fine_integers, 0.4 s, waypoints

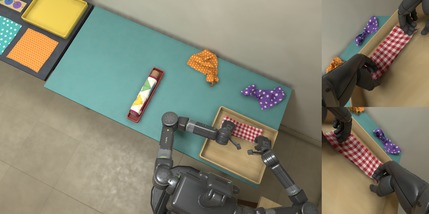R 490 -213 29, 0 0 -100, 97 24 0, 21, tips 15 29 124, 21 65 125, 4 65 125, -13 65 122, -28 67 109. L 490 -21 30, -1 0 -100, -97 25 1, 26, tips 15 -27 124, 21 -67 125, 4 -67 125, -13 -68 122, -28 -70 110. Base. Camera 30 231 1626, 25 11 -96, 43 -90 1
49008,-21307,2944,19420,24691,22,2071,1481,2913,12437,2103,6490,12515,386,6476,12538,-1299,6546,12162,-2791,6735,10940,48961,-2105,2953,19223,-24802,-125,2558,1516,-2673,12419,2109,-6728,12513,420,-6733,12479,-1290,-6806,12177,-2765,-7016,10956,0,0,0

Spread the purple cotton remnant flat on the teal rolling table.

47919,-21400,3464,19552,24858,-370,4397,1478,1790,12443,2106,7635,12524,384,7643,12542,-1288,7683,12162,-2791,7755,10940,47918,-1980,3480,19107,-24643,-610,4297,1511,-1724,12417,2110,-7595,12519,419,-7573,12480,-1290,-7664,12178,-2768,-7865,10955,4,-1,1
